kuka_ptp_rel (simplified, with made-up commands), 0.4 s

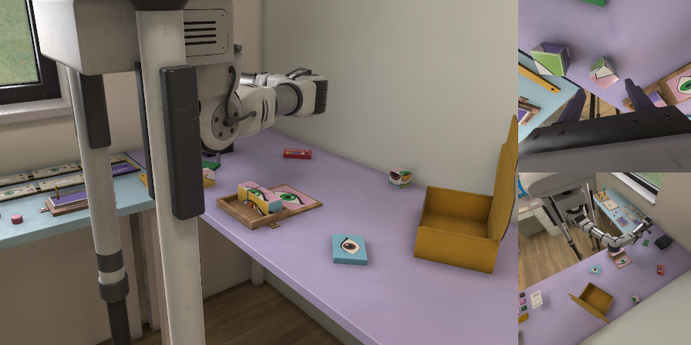R joints -14 85 -91 92 97 -99 48, 484 428 81, -14 -22 -97, 85 -53 0, 71. Torso joints 617. Base. Camera -103 -607 521, 56 74 -38, 80 -60 1

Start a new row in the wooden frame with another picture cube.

PTP_REL {A1 4.49, A2 1.02, A3 -1.11, A4 10.46, A5 -8.25, A6 7.27, A7 -16.70}
SET_torso({t1 -2.7})
